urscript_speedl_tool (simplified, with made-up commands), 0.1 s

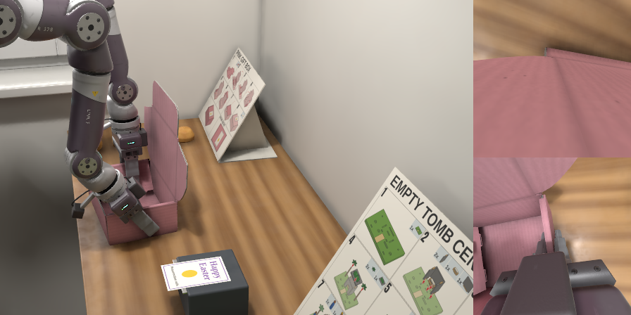R -176 795 1207, 52 83 22, 38 1 -93, 14. L -242 777 1389, 4 100 -4, 37 -5 -93, 44. Base. Camera 1673, 1 46 89, 100 -1 0

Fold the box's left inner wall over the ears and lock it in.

right: speedl(in_tool([0.000, 0.000, 0.000, 0.00, 0.00, 0.00]), a=5)
right: rq_move(225)
left: speedl(in_tool([0.002, -0.003, 0.013, -0.01, 0.43, 0.01]), a=5)
left: rq_move(124)
set_base([0.000, 0.000, 0.00])
